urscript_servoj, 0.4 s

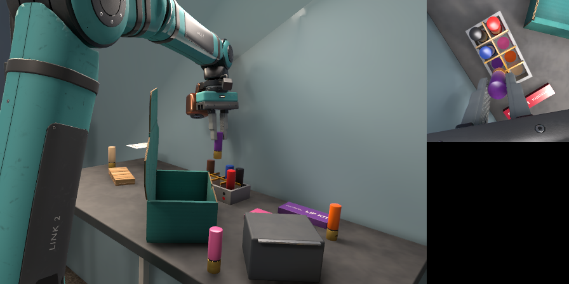R joints -20 10 88 -9 89 -51, 704 203 161, -6 -18 -98, -95 31 0, 21. Base. Camera -28 -395 329, 75 63 -19, 65 -76 6
servoj([-0.3557, 0.1765, 1.5366, -0.1506, 1.5512, -0.8882])
rq_move(205)
set_base([0.000, 0.000, 0.0000])

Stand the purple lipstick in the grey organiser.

servoj([-0.3455, 0.1807, 1.5358, -0.1543, 1.5448, -0.9065])
rq_move(217)
set_base([0.000, 0.000, -0.0002])
